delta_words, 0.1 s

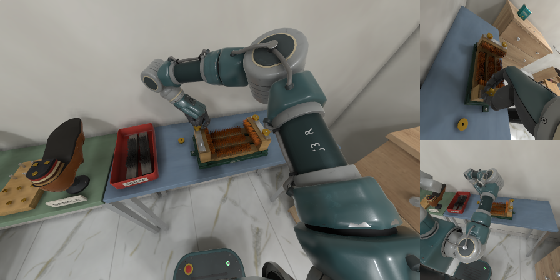R -52 382 420, -1 100 2, 99 1 -14, 11, tips 19 35 123, 23 54 122, 6 68 126, -10 43 56, -22 42 51. Base. Camera 1299, 0 75 66, 100 0 0

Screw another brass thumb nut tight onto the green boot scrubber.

R right 1 down 1 near 8 tipnear 1 cw 14 open 1t497500500i500507502m500494498r500500501l500500501 B500500500
